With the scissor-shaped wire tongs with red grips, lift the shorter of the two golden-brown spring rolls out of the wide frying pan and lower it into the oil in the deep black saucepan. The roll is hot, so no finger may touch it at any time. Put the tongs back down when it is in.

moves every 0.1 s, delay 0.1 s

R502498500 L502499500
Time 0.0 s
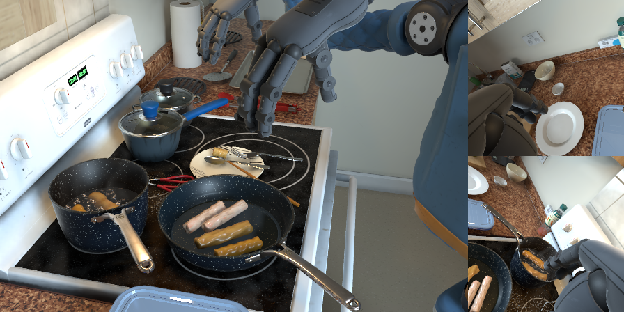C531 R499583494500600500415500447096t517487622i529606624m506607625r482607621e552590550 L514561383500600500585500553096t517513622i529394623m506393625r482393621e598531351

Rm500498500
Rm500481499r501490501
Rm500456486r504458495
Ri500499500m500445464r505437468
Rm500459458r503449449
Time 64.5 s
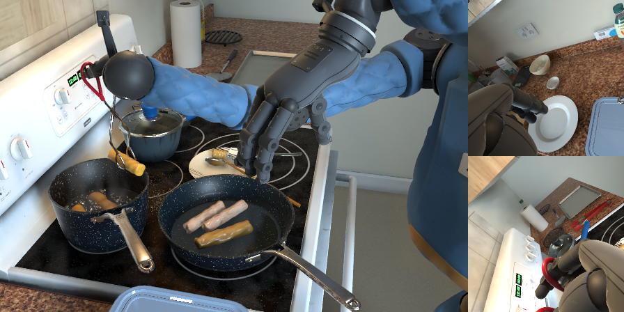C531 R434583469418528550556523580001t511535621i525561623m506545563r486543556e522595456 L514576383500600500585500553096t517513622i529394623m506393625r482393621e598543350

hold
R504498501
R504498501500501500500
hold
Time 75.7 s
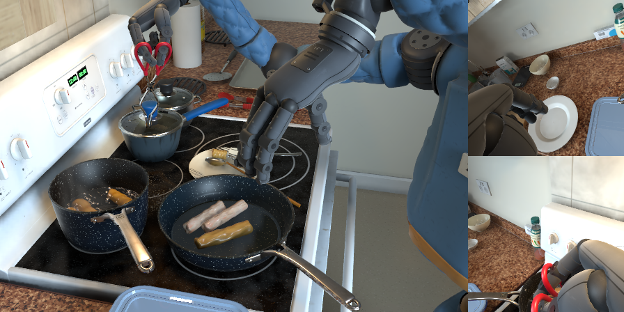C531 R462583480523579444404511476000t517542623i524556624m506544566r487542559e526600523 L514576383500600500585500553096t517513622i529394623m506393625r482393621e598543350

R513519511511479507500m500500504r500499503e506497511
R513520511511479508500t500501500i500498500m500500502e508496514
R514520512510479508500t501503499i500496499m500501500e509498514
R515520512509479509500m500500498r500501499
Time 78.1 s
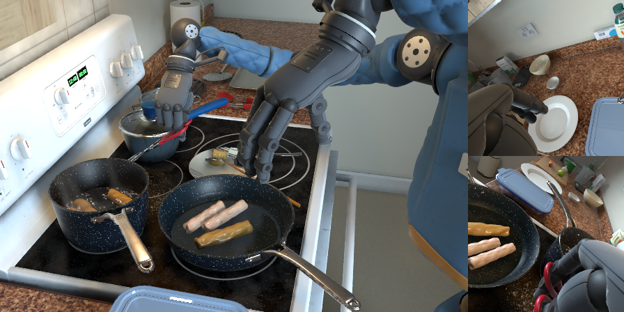C531 R468633500502600500468501405000t516540623i524557624m506544569r487541561e542610540 L514576383500600500585500553096t517513622i529394623m506393625r482393621e598543350

R498530503500497503500m500501498r500501499
R497532503500496502500i500498499
R497532503501496501500
R498530502501497499500t500502499i500498499r500500499
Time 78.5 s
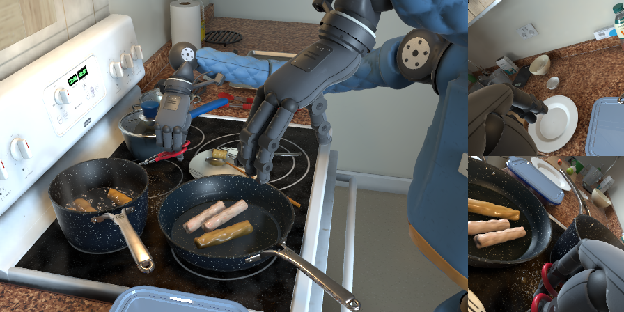C531 R466649502499600500474499403000t517542623i524555624m506544569r487541561e543615538 L514576383500600500585500553096t517513622i529394623m506393625r482393621e598543350

R498527501500498496500t501503499i500496499m500500498r500500498
R498522500499499492500t501504498i500494498m500500497r500500497
R499516500500499490500t501506499i500493498
R500509500500499491500t501505499i500495498m500500497r500501498
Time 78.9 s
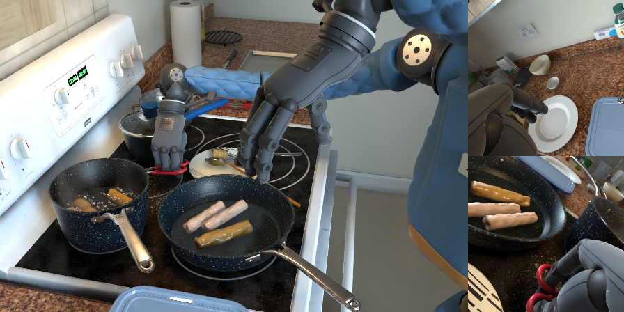C531 R465661503508600499477501403000t517543622i524554624m506544566r487541559e539618532 L514576383500600500585500553096t517513622i529394623m506393625r482393621e598543350

R500503499500500492500r500501498
R501500500500500494500t501503499i500498499
R502499499500500496500t500501500i500499500
Ri500500501m500500502r500500502
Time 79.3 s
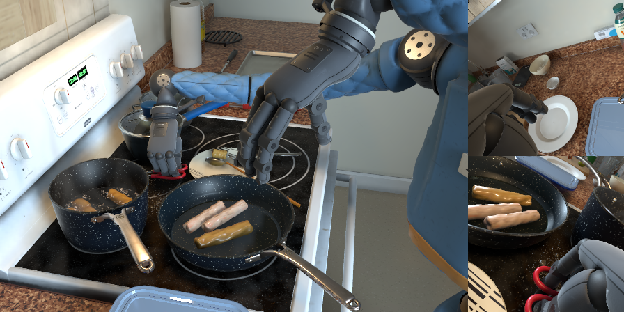C531 R464663503519598499477503403000t517543623i524555624m506544564r486542557e533615525 L514576383500600500585500553096t517513622i529394623m506393625r482393621e598543350

R502498500500500499500t500499500m500500503r500499503
Ri500500499m500500504r500499504
Rt500499500i500500499m500500504r500499503
Rm500500502r500500501
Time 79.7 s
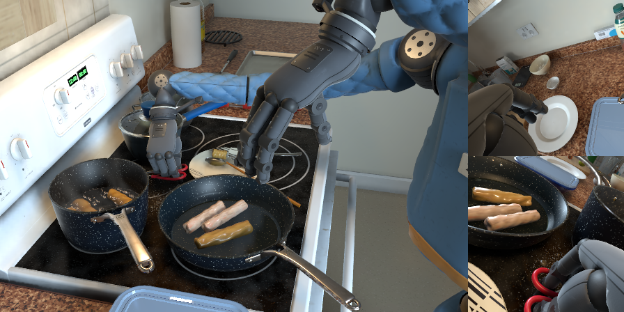C531 R464663503521598499477504403000t517541623i524555624m506544567r487541560e531615523 L514576383500600500585500553096t517513622i529394623m506393625r482393621e598543350

R502498499500500499500t500501500i500500501m500500498r500500498
R502498499500500498500t500499500i500501501m500500498r500501498
R503498499500500498500i500502501m500500498
R503499499500500498500t500498500i500503500
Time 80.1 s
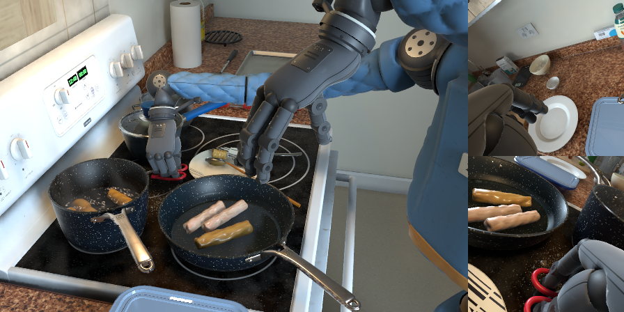C531 R464663503523597499478504403000t517541623i524557625m506544567r487542559e531614522 L514576383500600500585500553096t517513622i529394623m506393625r482393621e598543350

R503499500500500498500t500497500i500503500
R503499500500500498500t500490500i500507500m500500502r500499502
R502498499500500498500t501487500i501507500m500500505r500499504
R502498499500500498500t501487500m500500506r500499505
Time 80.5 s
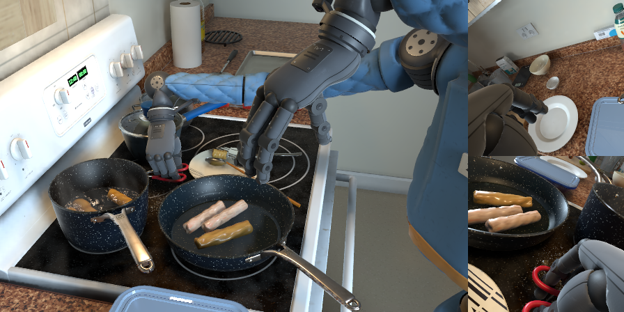C531 R465664503527596499478505403002t517534623i525562625m506544567r487541560e529613520 L514576383500600500585500553096t517513622i529394623m506393625r482393621e598543350

Rt500491500m500500505r500499505
Rt500495500i500499500m500500504
Ri500499500r500500502
Rt500508499i499495499m500500501
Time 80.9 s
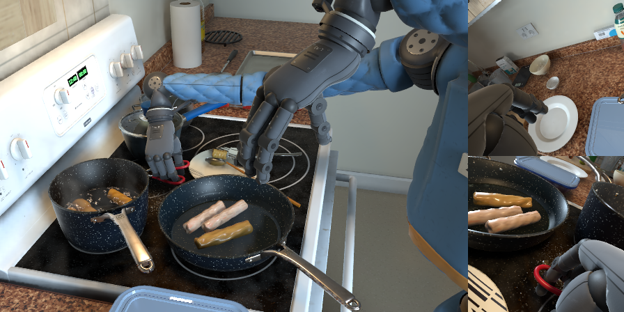C531 R465664503528596498478505403015t517523623i525565625m506544574r487540566e528612519 L514576383500600500585500553096t517513622i529394623m506393625r482393621e598543350

Rt501510501i500498500m500496502r500497504
Rt502515500m500501507r500502509
Rt502515500m500502508r500502509
Rt502512499m500503508r500503509
